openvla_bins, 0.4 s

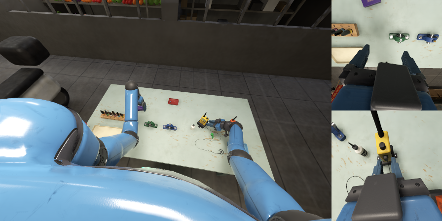R 377 109 956, -49 -3 87, 73 -57 39, 26. L -211 -22 869, 0 56 83, 95 26 -18, 94. Base. Camera 944, 0 -56 -83

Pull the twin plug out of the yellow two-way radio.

126 126 130 128 128 128 0 128 128 128 128 128 128 255 128 128 128
